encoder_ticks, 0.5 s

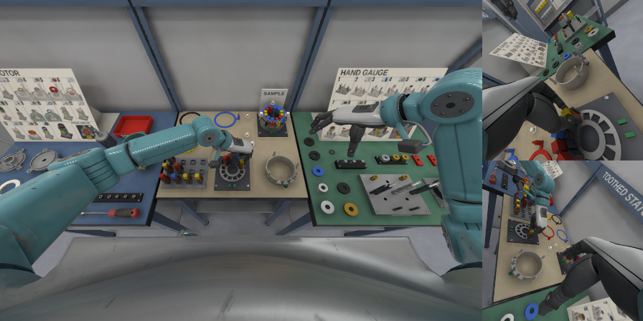R joints 21 45 -1 130 68 -94 -5, 388 -254 252, 0 0 -100, 71 71 0, 96, tips 15 -12 123, 21 106 124, 4 106 125. L joints 54 24 -75 91 62 -51 -13, 431 -5 70, 1 0 -100, -28 96 -1, 6, tips 15 -30 124, 16 -58 126, 7 -44 63. Torso joints 392. Base. Camera 110 0 612, 51 0 -86, 0 -100 0
2290,2562,2032,3528,2823,983,1988,96,15,-12,123,21,106,124,4,106,125,2662,2321,1194,3088,2749,1468,1900,6,15,-30,124,16,-58,126,7,-44,63,392,0,0,2048

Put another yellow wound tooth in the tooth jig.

2290,2562,2030,3529,2821,983,1989,96,15,-12,123,21,106,124,4,106,125,2683,2421,1227,3245,2692,1409,2080,20,15,-22,124,15,-71,126,7,-43,71,392,0,0,2048
